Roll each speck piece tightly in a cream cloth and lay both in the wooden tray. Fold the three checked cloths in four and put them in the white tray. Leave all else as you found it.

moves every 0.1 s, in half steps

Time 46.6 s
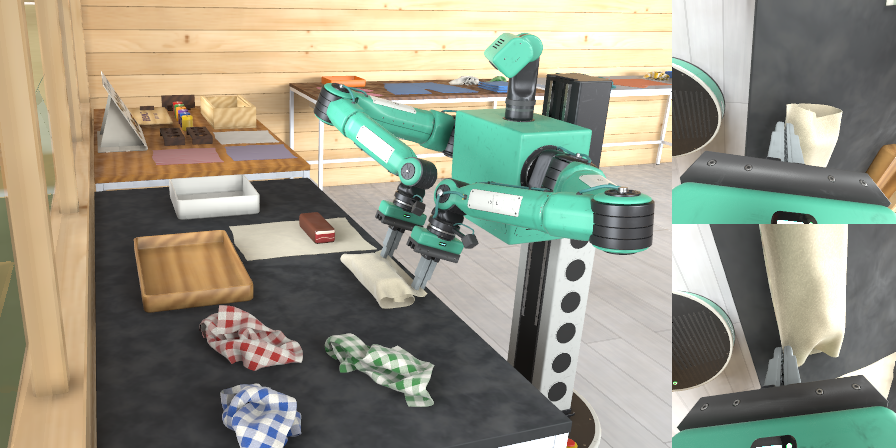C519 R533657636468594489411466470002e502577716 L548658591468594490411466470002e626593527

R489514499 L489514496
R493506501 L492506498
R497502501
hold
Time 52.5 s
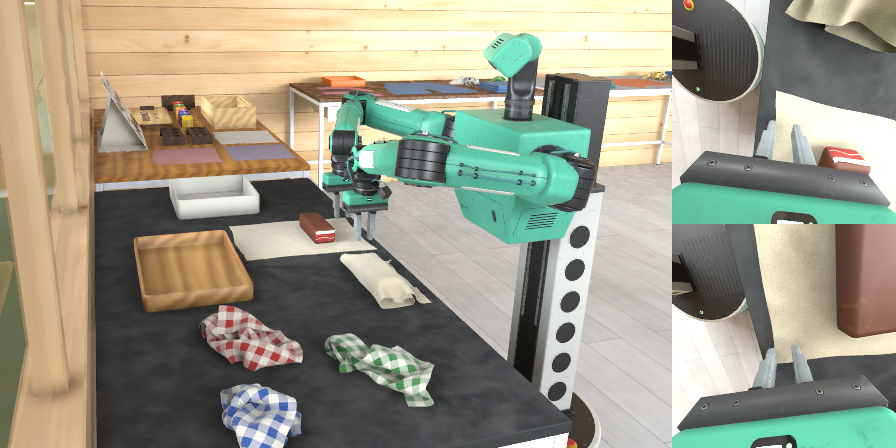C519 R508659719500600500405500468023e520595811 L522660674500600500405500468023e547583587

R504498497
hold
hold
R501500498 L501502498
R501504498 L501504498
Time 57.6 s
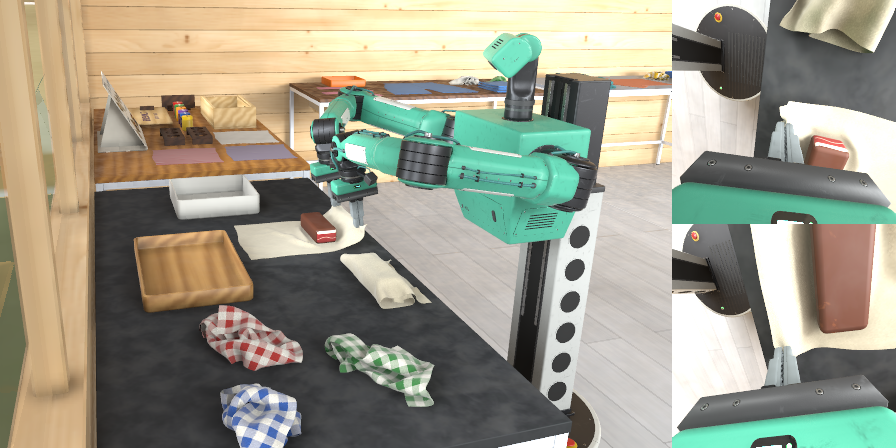C519 R503649717516599505407517468001e516590804 L518650672516599506407517468001e548584585

R474474490507500479500 L473476487507500479500
R467476489508500477500 L470476488508500477500
R466482488509500475500 L466480488507500474500
R464488487511500476500e468494446 L465486485507500474500
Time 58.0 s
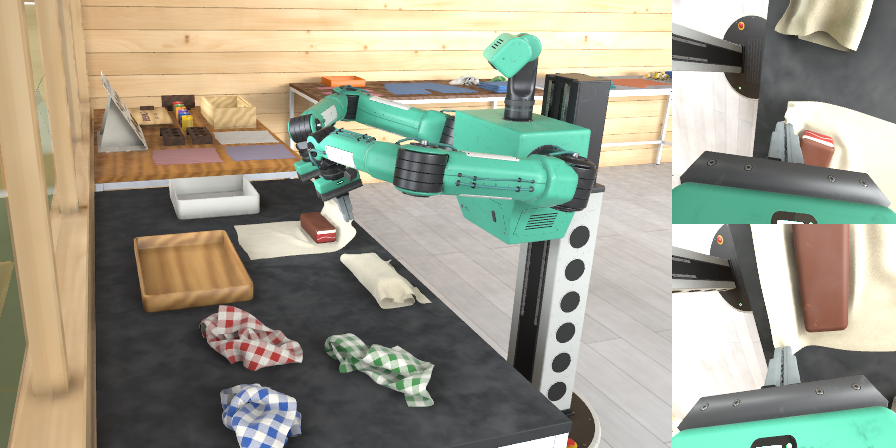C519 R496644715533594510411534470001e510589796 L511646670532594511411534470001e546588587

R463494489512500475500e470496447 L462494486507500474500
R462498486510500474500 L463498484509500475500
R464508487510500474500 L465506485509502475500
R466514488508500477500e472504439 L465514485506500476500e482532540
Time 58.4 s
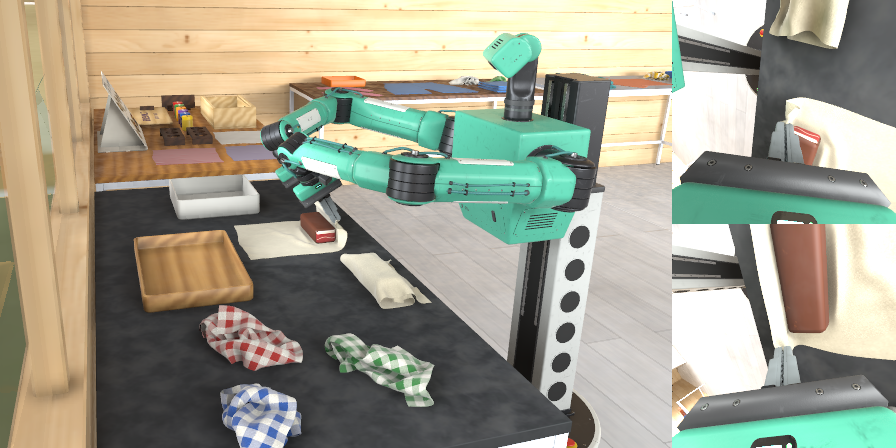C519 R488644712550585516419552473001e504590785 L503646667549586517419552473001e543595592

R473520492508498482500e477494443 L472520489505500478500e484530546
R481520494507498483500e483490449 L480522491505500482500
R489518496506500490500e487494461 L490518492504500489500
R495510497504500493500e492494473 L496512495501500494500
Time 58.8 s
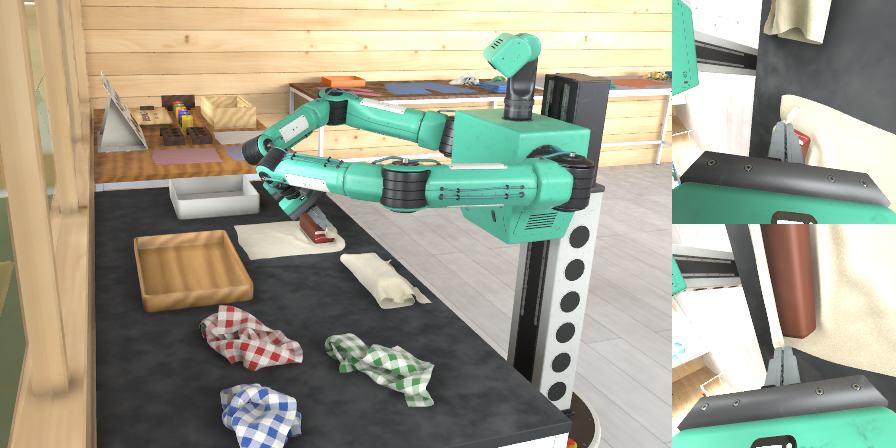C519 R483649710560577520427563475001e501588776 L498650666560577521427563475001e540600599

R500504500e495496484
hold
hold
hold
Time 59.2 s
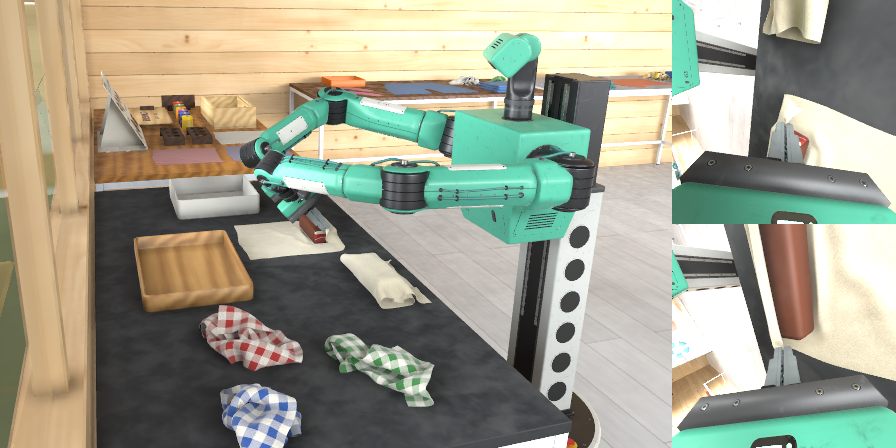C519 R482649710561576520428565475001e500587774 L497651665561577521428564475001e540601600

R503498499501500503510 L502500497500502500510
R502498501502500501506 L502500497500502500506
R503498499500500500513 L503500499500500500504
R501500498 L502500501
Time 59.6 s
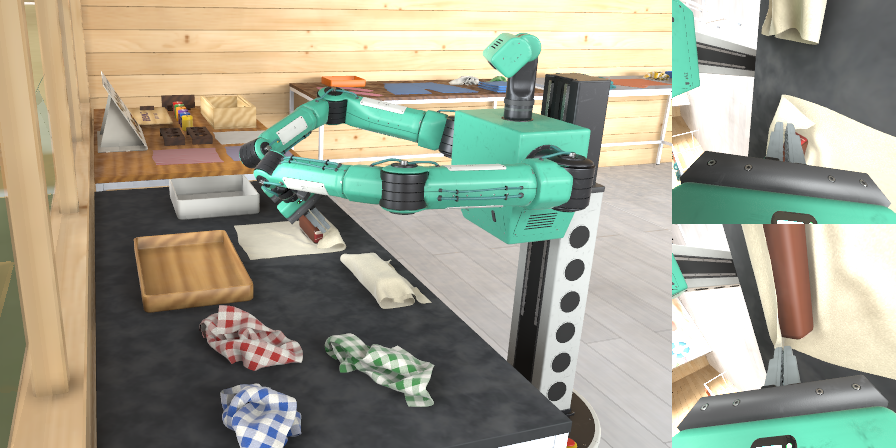C519 R482649710561576521428565476001e500587774 L497651665561576521428565475006e540601600

R499502497499500502518 L498502499499500502513
R493506496500500504500 L493506496498500503500
R488510493498500508500 L488510493498500508500
R480514491495500518500 L480514491495500518500
